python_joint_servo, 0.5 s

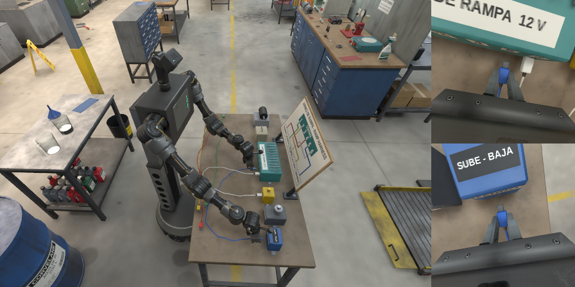R joints 42 12 18 43 -15 -73 -19, 682 -422 915, 25 5 -97, 22 -98 0, 19. L joints 27 -4 -32 74 -7 -88 52, 573 58 914, 25 5 -97, 22 -97 0, 19. Torso joints 938. Base. Camera 616 -958 2163, -20 67 -71, 96 27 -2
right.servo_j([0.728, 0.201, 0.320, 0.749, -0.261, -1.268, -0.339])
right.gripper.move(0.019)
left.servo_j([0.463, -0.073, -0.562, 1.298, -0.125, -1.541, 0.906])
left.gripper.move(0.019)
torso.move(0.938)
base.move(0.000, 0.000, 0.000)

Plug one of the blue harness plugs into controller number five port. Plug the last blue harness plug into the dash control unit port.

right.servo_j([0.777, 0.212, 0.297, 0.653, -0.243, -1.221, -0.354])
right.gripper.move(0.000)
left.servo_j([0.481, -0.075, -0.543, 1.265, -0.129, -1.525, 0.894])
left.gripper.move(0.000)
